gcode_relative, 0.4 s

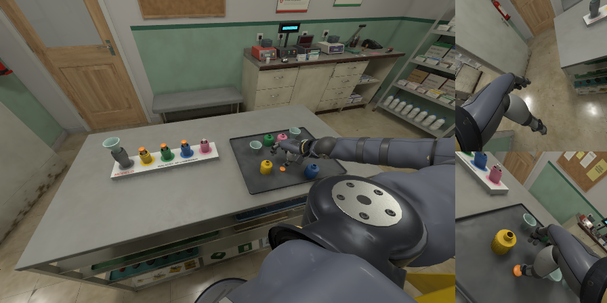R 329 -542 58, 20 -2 -98, 97 -15 20, 54, tips 15 13 124, 24 81 125, 6 83 125, -10 40 66, -21 39 60. L 349 505 295, 0 0 -100, -100 0 0, 96, tips 15 12 123, 21 -106 124, 4 -106 125, -13 -107 122, -28 -104 102. Base. Head -41 45. Camera 112 -53 580, 54 -46 -70, -65 -76 0

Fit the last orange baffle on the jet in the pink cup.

T1 G91 G1 X-15.6 Y0.2 Z2.4 A1.2 B6.2 C-13.5 S43.0
T1 M100 (thumb) -0.3 11.2 -0.1
T1 M100 (index) -1.2 -6.1 0.0
T1 M100 (middle) 0.1 -5.0 -0.1
T1 M100 (ring) 0.0 -0.1 -1.0
